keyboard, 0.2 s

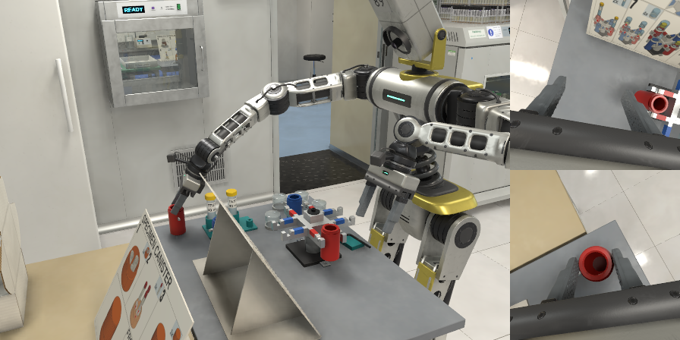R -269 629 1324, -54 84 -7, -12 0 99, 48. L 250 490 934, -37 91 -18, -44 0 90, 80. Base. Camera 722, -1 36 93, 100 3 0

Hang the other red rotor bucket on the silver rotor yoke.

R> d4 r20 s1 q3 x10
